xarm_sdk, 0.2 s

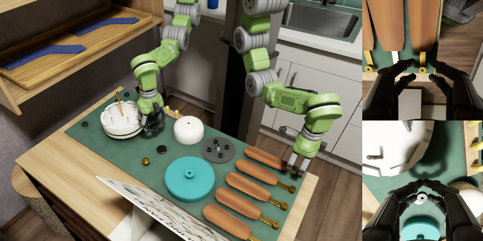R 491 107 78, 1 1 -100, -100 -1 -1, 0, tips 18 -5 146, 18 8 146, -18 17 146, -18 -20 146. L 199 545 56, 0 0 -100, -95 -31 0, 28, tips 18 22 146, 18 -22 147, -18 -22 147, -18 22 146. Base. Camera 812 760 786, -41 -59 -69, -81 59 -3
right.set_servo_cartesian([491.0, 106.7, 77.9, -179.7, 0.4, -89.2])
right.set_gripper_position(0)
right.move_thumb(18.4, -4.7, 146.1)
right.move_index(18.4, 8.4, 146.3)
right.move_middle(-18.4, 17.2, 146.2)
right.move_ring(-18.4, -19.8, 146.0)
left.set_servo_cartesian([199.2, 544.7, 56.5, -179.9, 0.0, -71.8])
left.set_gripper_position(188)
left.move_thumb(18.4, 22.2, 146.4)
left.move_index(18.4, -21.8, 146.7)
left.move_middle(-18.4, -21.8, 146.7)
left.move_ring(-18.4, 22.0, 146.5)
base.move(0.0, 0.0, 0.0)

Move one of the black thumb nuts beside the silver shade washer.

right.set_servo_cartesian([484.8, 107.6, 45.6, -180.2, 0.4, -86.6])
right.move_thumb(18.4, -2.3, 145.0)
right.move_index(18.4, 5.2, 145.0)
right.move_middle(-18.4, 13.4, 144.9)
right.move_ring(-18.4, -15.9, 144.9)
left.set_servo_cartesian([199.9, 544.9, 56.3, -179.9, 0.0, -71.9])
left.set_gripper_position(193)
left.move_thumb(18.4, 22.3, 146.4)
left.move_index(18.4, -22.5, 146.8)
left.move_middle(-18.4, -22.5, 146.8)
left.move_ring(-18.4, 22.3, 146.6)
base.move(-0.2, 0.1, 0.0)
